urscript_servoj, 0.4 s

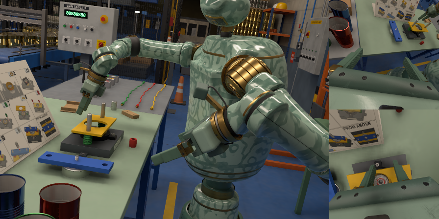R joints 99 30 -97 103 -141 100 59, 528 -123 115, 32 -8 -94, -24 -97 1, 47. L joints -39 49 73 119 -95 99 -68, 309 462 215, 59 -55 -59, -60 -79 14, 110. Torso joints 324. Base. Camera 466 1118 470, -19 -95 -25, -98 16 13
servoj([1.7232, 0.5199, -1.6958, 1.8039, -2.4582, 1.7464, 1.0225]) # right
rq_move(146) # right
servoj([-0.6808, 0.8565, 1.2761, 2.0758, -1.6652, 1.7325, -1.1794]) # left
rq_move(0) # left
set_torso([0.324])
set_base([0.000, 0.000, 0.0000])

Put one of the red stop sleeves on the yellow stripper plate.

servoj([1.7046, 0.6313, -1.6767, 1.5964, -2.3613, 1.6084, 0.7433]) # right
set_base([0.000, 0.000, 0.0004])
